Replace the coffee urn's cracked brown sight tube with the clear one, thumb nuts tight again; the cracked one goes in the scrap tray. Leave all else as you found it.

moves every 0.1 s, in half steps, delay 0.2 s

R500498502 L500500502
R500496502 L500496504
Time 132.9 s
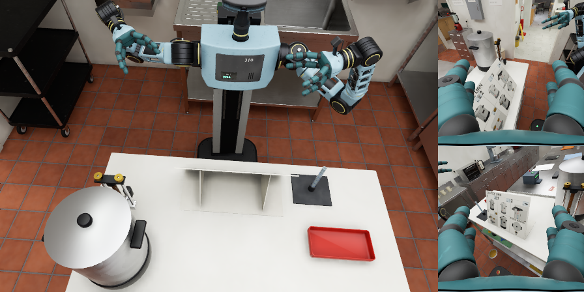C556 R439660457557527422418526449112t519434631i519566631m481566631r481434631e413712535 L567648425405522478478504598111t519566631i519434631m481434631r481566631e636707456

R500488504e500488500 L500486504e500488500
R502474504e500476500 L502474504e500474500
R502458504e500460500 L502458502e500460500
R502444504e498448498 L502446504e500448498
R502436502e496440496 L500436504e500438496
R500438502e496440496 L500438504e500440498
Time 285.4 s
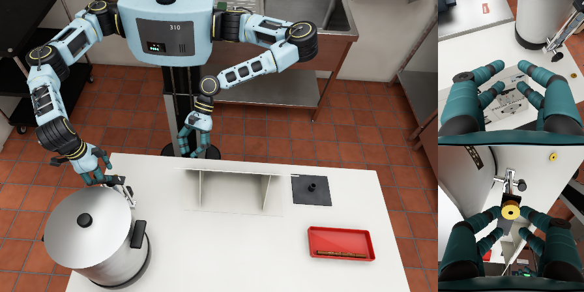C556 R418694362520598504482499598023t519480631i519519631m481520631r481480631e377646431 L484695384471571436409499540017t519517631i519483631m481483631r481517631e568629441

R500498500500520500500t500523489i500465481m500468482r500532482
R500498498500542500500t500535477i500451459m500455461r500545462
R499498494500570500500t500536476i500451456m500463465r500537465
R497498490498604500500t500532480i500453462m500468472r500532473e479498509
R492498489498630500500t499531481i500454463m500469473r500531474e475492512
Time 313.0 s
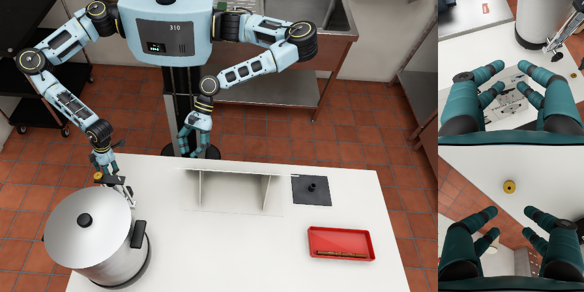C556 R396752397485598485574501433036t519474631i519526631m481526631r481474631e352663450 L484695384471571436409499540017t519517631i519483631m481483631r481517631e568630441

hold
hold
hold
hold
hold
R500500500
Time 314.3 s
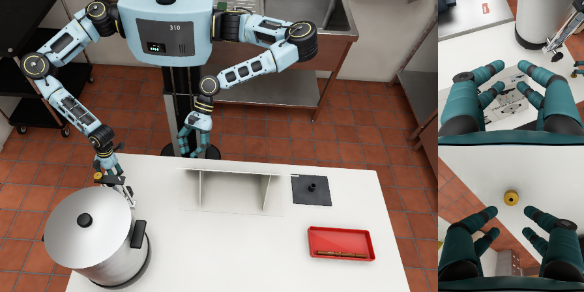C556 R397760397488598483583500444036t519474631i519526631m481526631r481474631e353667450 L484695384471571436409499540017t519517631i519483631m481483631r481517631e568629441

R502546500
R502532502
hold
hold
R498500502
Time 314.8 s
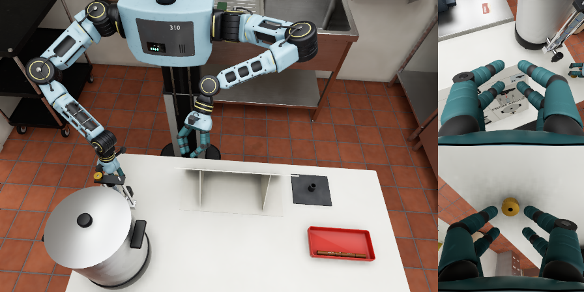C556 R397767397488598483583500444036t519474631i519526631m481526631r481474631e356671449 L484695384471571436409499540017t519517631i519483631m481483631r481517631e568629441

hold
hold
hold
Rt500506500i500495500m500495500r500506500
R502498502498502500500t500505499i500494499m500494499r500506499
Rt500518494i500473490m500473490r500527490
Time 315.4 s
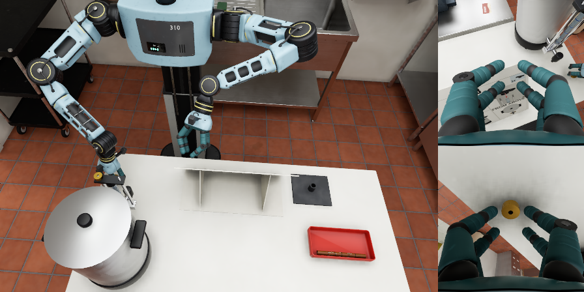C556 R397769397488598483583500444036t519474631i519526631m481526631r481474631e357671449 L484695384471571435409499540017t519517631i519483631m481483631r481517631e568629441

R500498502500500500500t500504500i500496500m500496500r500504500
Rt500497502i500504502m500499502r500501502
R500494502t500509497i500486495m500493498r500508498
R500472502t500526487i500462477m500467479r500533479e493482497
R502446502500494500500t500538474i500449454m500454456r500546455e486468500
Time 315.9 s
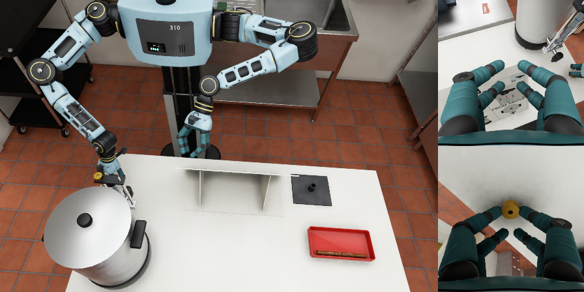C556 R397769397488598483583500444023t519480631i519519630m481513629r481487629e357671449 L484695384471571435409499540017t519517631i519483631m481483631r481517631e568629441

R514422498500462500500t500537474i500450453m500461460r500539459
R529408492500424500500t500537475i500449452r500539460
R549394487500396500500t500536476
R560380485500388500500i500449451
R569370486500392502500
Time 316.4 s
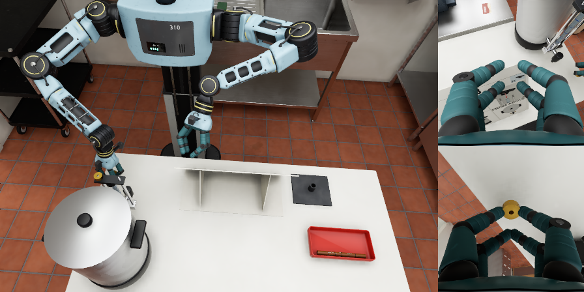C556 R399758396492598481591500459016t519484629i519517630m481504626r481496626e353665449 L484695384471571436409499540017t519517631i519483631m481483631r481517631e568629441

R570364483500398502500e500436486
R570362483500406500500
R570360480502410500500
R567360474502412500500
R566360468502414500500
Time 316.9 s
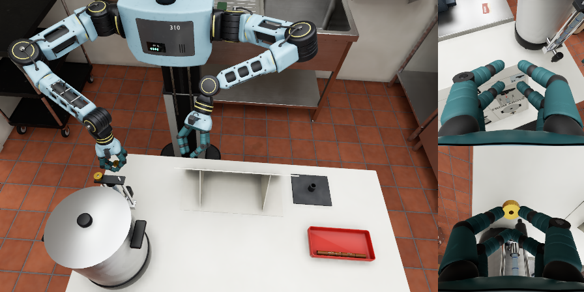C556 R412732393506598480595501532016t519484629i519517630m481505626r481496626e352653448 L484695384471571436409499540017t519517631i519483631m481483631r481517631e568630441

R563364460500412500500
R559366451500412500500e556452455
R555374437500410500500
R550380426500408500500
R541396409500406500500
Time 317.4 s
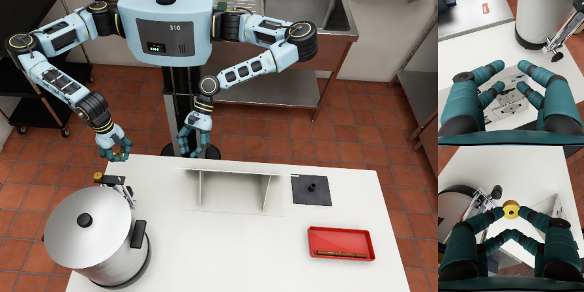C556 R425704385516598488559500581016t519484629i519517630m481505626r481496626e358643442 L484695384471571435409499540017t519517631i519483631m481483631r481517631e568630441

R532416400500408500500
R520448406500420498500
R511476426498438498500
R503494455498464500500
R499500480496484501500
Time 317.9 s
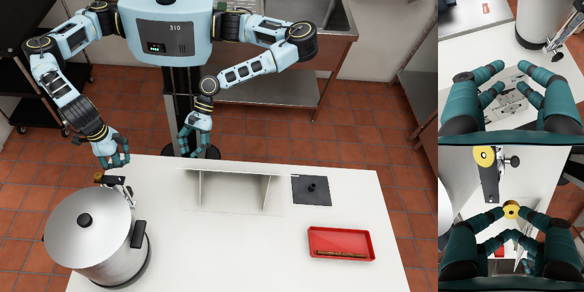C556 R434684367521598502498499600016t519484629i519517630m481505626r481496626e380638430 L484695384471571435409499540017t519517631i519483631m481483631r481517631e568629441

hold
hold
hold
hold
hold
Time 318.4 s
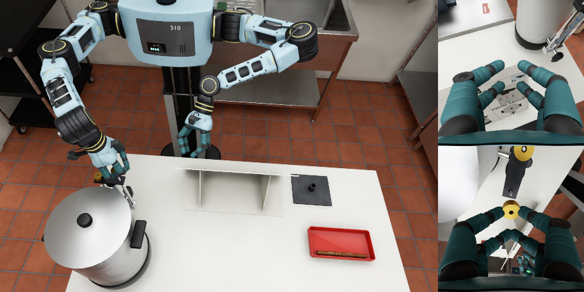C556 R434683361521598504482500598016t519484629i519517630m481505626r481496626e389638427 L484695384471571435409499541017t519517631i519483631m481483631r481517631e568629441

R499500504t500535477i500449450m500461460
hold
R497500507
hold
hold
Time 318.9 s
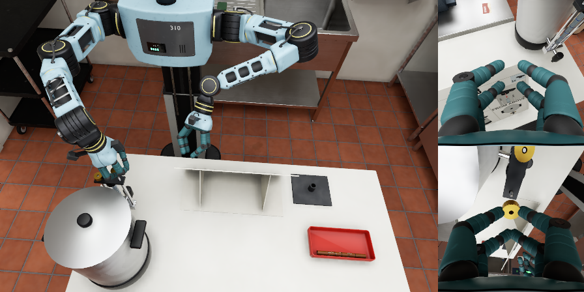C556 R434683361520598504482500598016t519484629i519517630m481504626r481496626e389638428 L484695384471571436409499540017t519517631i519483631m481483631r481517631e568629441

hold
hold
R499522504
R497546505
R497558505
R496552503e498520500
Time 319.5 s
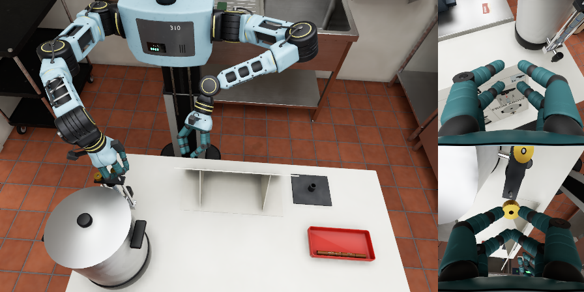C556 R434684361520598504482500598016t519484629i519517630m481504626r481496626e388639428 L484695384471571436409499540017t519517631i519483631m481483631r481517631e568629441

R496532503
hold
R499502504
hold
hold
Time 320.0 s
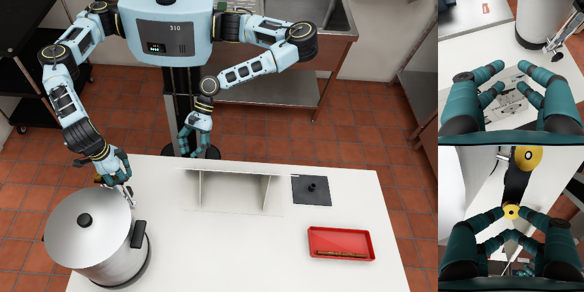C556 R434693361521598504482500598017t519484629i519516630m481504626r481496626e387642427 L484695384471571436409499540017t519517631i519483631m481483631r481517631e568630441

hold
hold
R496500503498514500500
R498500498498532500500t500535478i500450449
R497498496498558500500
R495498493498582500500
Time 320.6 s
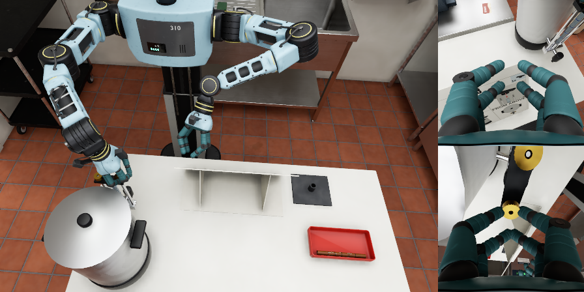C556 R434693361520598504483500599017t519484629i519516630m481504626r481496626e387642427 L484695384471571436409499540017t519517631i519483631m481483631r481517631e568630441

R492498489498610498500e477486506
R490498487500632498500
R486498488500646498500
R482498490500652498500
R481498495498654500500e506478501
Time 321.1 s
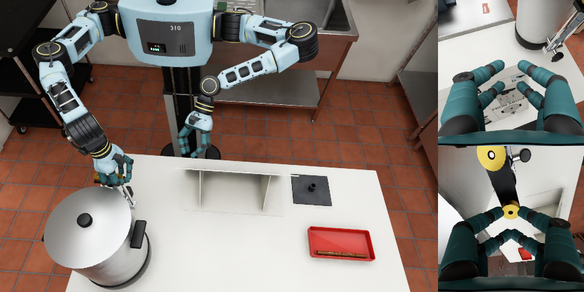C556 R434693359519598493533500594017t518483629i519516629m481504626r481496626e383641429 L484695384471571436409499540017t519517631i519483631m481483631r481517631e568630441

R479498497498654500500e520474497
R478498503498654500500
R477498507498656500500
R479498511498656500500
R480498515500656500500e551496490
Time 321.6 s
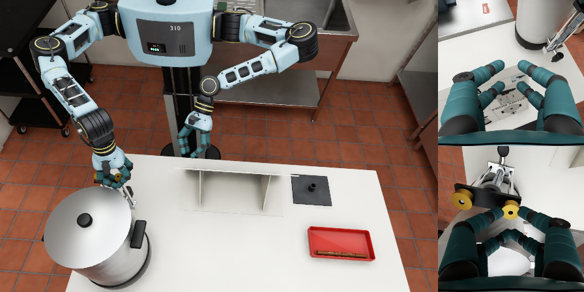C556 R430693356501598479600500505017t518483629i519516629m481504626r481496626e383636429 L484695384471571435409499540017t519517631i519483631m481483631r481517631e568629441

R485498518500654500500e559498489
R487498522500654500500e563504487
R491498524500654500500e561508491
R496498525500654500500
R502498524500654502500
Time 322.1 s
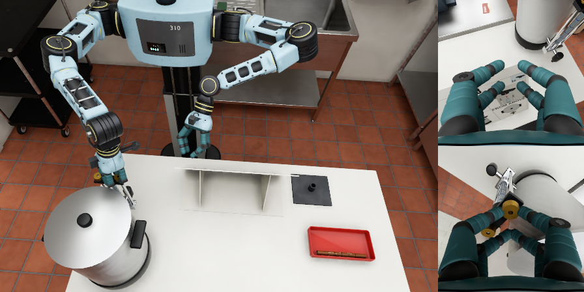C556 R426693358482598490549500413017t518483629i519516629m481504626r481496626e392635427 L484695384471571435409499540017t519517631i519483631m481483631r481517631e568629441

R506498523500654502500
R509498521500654500500
R513498520498654500500
R517498516498654500500
R518498511500654500500
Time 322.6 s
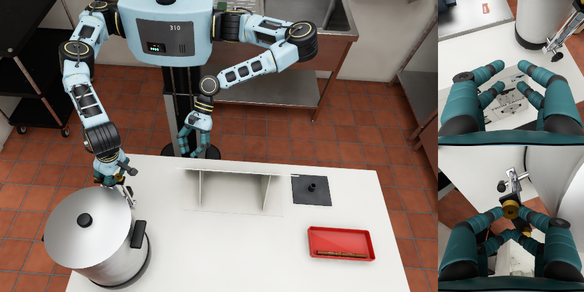C556 R426693363483598512444500417017t518483629i519516629m481504626r481496626e403639426 L484695384471571435409499540017t519517631i519483631m481483631r481517631e568629441

R519498507500654500500e498504500
R519498503500646500500e474498502
R512498502498606500500e467492499
R506498501498558498500e478496499
hold
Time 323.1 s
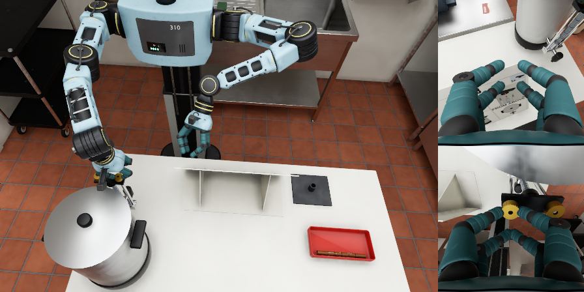C556 R430694365502598521401499512017t518483629i519516629m481504626r481496626e404641426 L484695384471571435409499540017t519517631i519483631m481483631r481517631e568629441

hold
hold
hold
R498498502500494500500t500520491i500467480m500477483r500524483
R497498505500484500500t500501500i500501500m500501500r500501500
